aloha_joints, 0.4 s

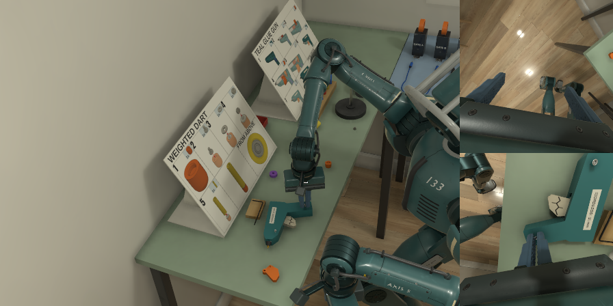R joints 129 36 -130 117 -67 65 161, 391 -158 862, 0 0 -100, 99 -10 0, 6. L joints 144 54 -126 90 119 -100 29, 440 346 1043, 0 0 -100, 0 -100 0, 110. Torso joints 263. Base. Camera 637 961 2068, -3 -76 -65, -99 13 -10
[2.508, 0.949, -2.199, 1.572, 2.069, -1.752, 0.501, 1.00, 2.253, 0.625, -2.274, 2.049, -1.166, 1.130, 2.809, 0.05, 0.263, 0.000, 0.000, 0.000]

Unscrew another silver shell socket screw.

[2.508, 0.949, -2.199, 1.570, 2.069, -1.754, 0.500, 1.00, 2.202, 0.657, -2.211, 2.052, -1.210, 1.178, 2.245, 0.00, 0.263, 0.000, 0.000, 0.000]
